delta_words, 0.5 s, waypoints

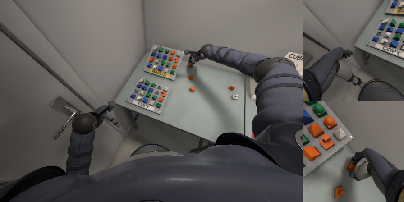R 297 587 632, 0 100 1, 8 -1 100, 23, tips 15 27 124, 24 65 126, 6 65 125, -10 40 59, -21 40 54. L -204 560 209, 33 94 1, 52 -17 -84, 96, tips 15 12 123, 21 -106 124, 4 -106 125, -13 -107 122, -28 -104 102. Base. Camera 652, 0 88 48, 100 0 0

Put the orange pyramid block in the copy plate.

R left 72 up 18 near 98 tipnear 1 cw 6 close 15t501513496i499493498m500493497r500501498l500501498 L right 0 B500500500
